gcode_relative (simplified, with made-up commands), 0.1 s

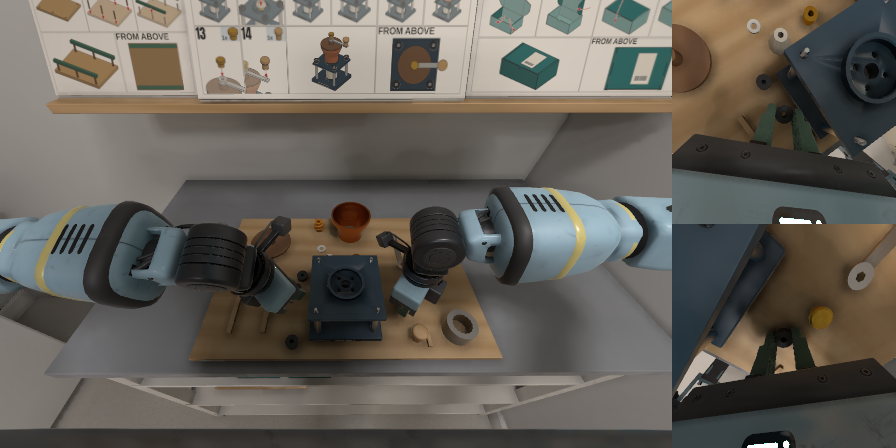R 404 -145 878, -1 0 -100, 80 -60 0, 22. L 416 83 923, 31 -32 -90, -72 -69 0, 23. Base. Head 0 46. Camera 177 0 1350, 70 0 -72, 0 -100 0

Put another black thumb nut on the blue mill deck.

T1 G91 G1 X0.0 Y0.0 Z0.0 A0.0 B0.0 C0.0 S0.0
T2 G91 G1 X-6.3 Y0.6 Z12.8 A0.0 B-0.1 C7.8 S0.0
